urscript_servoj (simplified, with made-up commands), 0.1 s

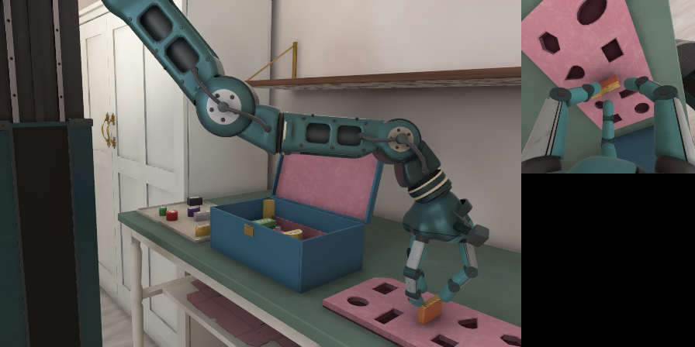R joints -20 33 54 -13 -49 -160, 594 170 66, 0 0 -100, -100 -10 0, 37, tips 0 -22 152, 31 18 153, -19 11 153. Torso joints 719. Base. Camera 605 -486 349, -42 89 -17, 90 43 2
servoj([-0.3543, 0.5707, 0.9488, -0.2200, -0.8537, -2.7985])
rq_move(192)
set_thumb([0.000, -0.022, 0.152])
set_index([0.031, 0.018, 0.153])
set_middle([-0.019, 0.011, 0.153])
set_torso([0.719])
set_base([0.000, 0.000, 0.0000])

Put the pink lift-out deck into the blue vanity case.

servoj([-0.3538, 0.5864, 0.8512, -0.2316, -0.7710, -2.7829])
set_index([0.031, 0.018, 0.152])
set_middle([-0.018, 0.011, 0.153])
set_base([0.000, 0.000, -0.0001])
